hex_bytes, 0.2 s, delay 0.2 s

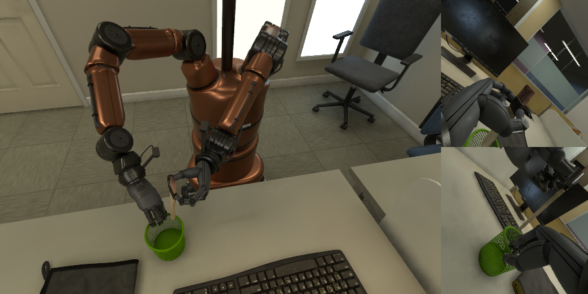R -146 545 261, 17 96 -20, 60 -26 -76, 2, tips 13 30 104, 18 44 105, 3 45 104, -11 44 102. L -98 403 243, -85 -13 -51, -51 0 86, 12, tips 14 -22 91, 14 -55 92, 5 -37 54, -9 -35 49. Camera 1384, 1 73 68, 100 -1 0

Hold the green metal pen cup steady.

7FF7FF800800800800FFF800800800800800800800800800800800800800800801800800800FFF800800800800800800800800800800800800
